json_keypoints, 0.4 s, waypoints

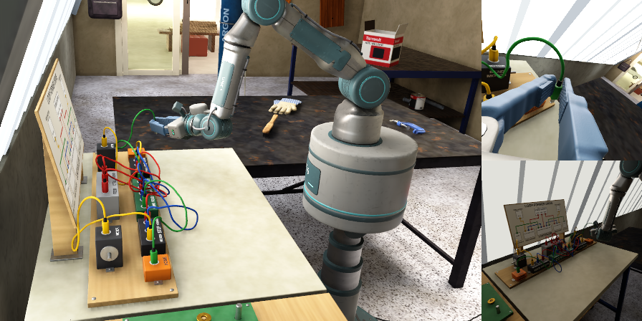R 669 -132 144, 73 -66 -18, -64 -75 16, 12. Base. Camera 630 1396 655, -15 -91 -38, -99 13 7
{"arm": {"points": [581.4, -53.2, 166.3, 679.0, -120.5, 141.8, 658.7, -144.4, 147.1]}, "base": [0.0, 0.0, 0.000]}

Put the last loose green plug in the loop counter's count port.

{"arm": {"points": [595.6, -81.4, 143.6, 703.9, -131.1, 125.9, 694.1, -148.6, 126.5]}, "base": [0.7, 0.9, -0.001]}
